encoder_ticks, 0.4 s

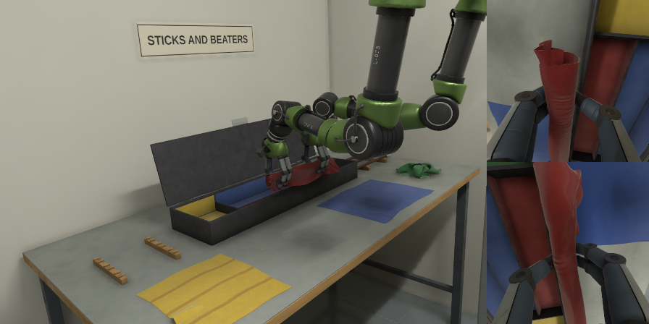R joints -18 6 95 -11 -68 -161, 531 -91 923, -9 -1 -100, -100 -1 9, 10, tips 0 -14 145, 12 13 146, -12 14 147. L joints -16 5 96 -10 -68 -163, 532 110 923, -9 0 -100, 100 0 -9, 0, tips 0 5 143, 12 -7 145, -12 -8 145. Torso joints 750. Base. Camera -289 1004 1295, 72 -65 -24, -68 -73 -8
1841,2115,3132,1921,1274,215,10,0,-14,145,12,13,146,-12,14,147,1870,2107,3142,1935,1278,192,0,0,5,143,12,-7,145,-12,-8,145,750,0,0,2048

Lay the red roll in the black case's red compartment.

1866,2214,2996,1937,1299,194,0,0,-9,144,12,11,145,-12,10,146,1892,2206,3008,1952,1301,172,1,0,1,141,12,-4,144,-12,-5,144,750,0,0,2048
